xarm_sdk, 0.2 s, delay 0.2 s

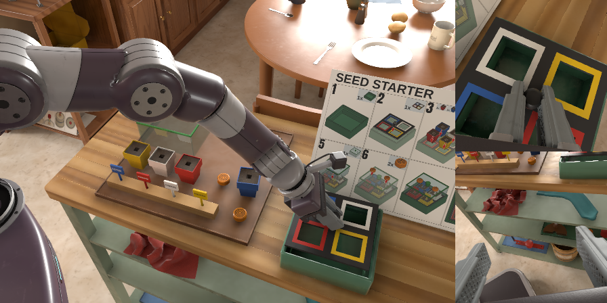R 290 -218 1024, 33 80 -50, 92 -40 -4, 94. L 645 73 935, 54 -31 -78, -50 -87 0, 18. Base. Camera 284 -286 1609, 25 66 -71, 92 -39 -4
right.set_servo_cartesian([289.8, -217.7, 1023.8, -175.7, -59.8, 62.8])
right.set_gripper_position(850)
left.set_servo_cartesian([644.8, 73.4, 935.0, -179.9, -38.7, -29.9])
left.set_gripper_position(163)
base.move(0.0, 0.0, 0.0)

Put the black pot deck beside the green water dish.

right.set_servo_cartesian([289.7, -217.5, 1023.8, -175.7, -59.8, 62.8])
left.set_servo_cartesian([645.3, 68.7, 916.2, -180.0, -38.8, -29.8])
left.set_gripper_position(72)
base.move(0.1, 0.0, 0.0)
